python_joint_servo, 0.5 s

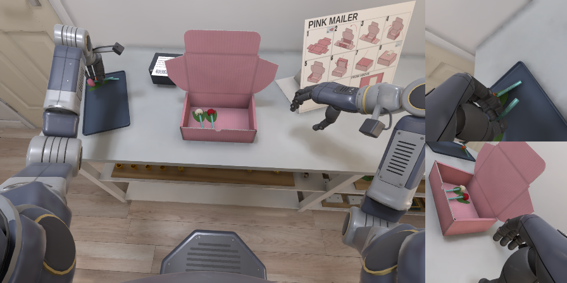R joints 50 37 -28 110 63 -101 -31, 458 -233 148, 15 14 -98, 69 70 21, 62, tips 15 9 124, 21 86 125, 4 85 125, -13 86 122, -27 88 109. L joints 34 61 -33 53 12 -73 10, 665 450 73, -7 18 -98, -93 -36 0, 3, tips 16 -36 124, 21 -55 126, 5 -53 124, -13 -56 122, -28 -50 109. Torso joints 477. Base. Camera 103 4 564, 53 3 -85, 5 -100 0
right.servo_j([0.878, 0.639, -0.497, 1.922, 1.099, -1.768, -0.542])
right.gripper.move(0.062)
right.move_thumb(0.015, 0.009, 0.124)
right.move_index(0.021, 0.086, 0.125)
right.move_middle(0.004, 0.085, 0.125)
right.move_ring(-0.013, 0.086, 0.122)
right.move_little(-0.027, 0.088, 0.109)
left.servo_j([0.599, 1.062, -0.584, 0.926, 0.213, -1.267, 0.183])
left.gripper.move(0.003)
left.move_thumb(0.016, -0.036, 0.124)
left.move_index(0.021, -0.055, 0.126)
left.move_middle(0.005, -0.053, 0.124)
left.move_ring(-0.013, -0.056, 0.122)
left.move_little(-0.028, -0.050, 0.109)
torso.move(0.477)
base.move(0.000, 0.000, 0.000)

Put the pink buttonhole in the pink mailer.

right.servo_j([0.878, 0.640, -0.496, 1.923, 1.100, -1.769, -0.541])
right.move_thumb(0.015, 0.008, 0.124)
right.move_index(0.021, 0.085, 0.125)
right.move_little(-0.027, 0.087, 0.109)
left.servo_j([0.624, 1.048, -0.603, 0.987, 0.257, -1.294, 0.152])
left.gripper.move(0.000)
left.move_thumb(0.015, -0.044, 0.122)
left.move_index(0.020, -0.048, 0.123)
left.move_ring(-0.013, -0.054, 0.121)
left.move_little(-0.027, -0.051, 0.110)
